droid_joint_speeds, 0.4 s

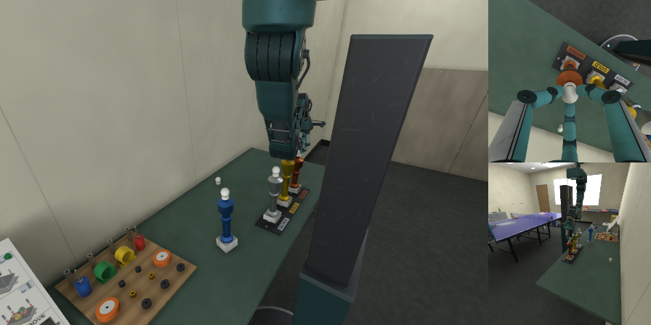R joints 79 29 87 -8 -78 -169, 166 -510 249, 0 0 -100, 2 100 0, 24, tips 0 -20 153, 18 10 153, -18 10 153. Torso joints 839. Base. Camera -135 461 697, 47 -75 -47, -85 -53 1

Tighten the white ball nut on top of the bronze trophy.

[-0.22, 0.25, -0.47, -1.13, -0.57, 1.91, 0.93, 0.000, 0.003, -0.004, -0.005, -0.003, -0.002, 0.004, -0.003, -0.007, 0.000, 0.000, 0.000, 0.000]
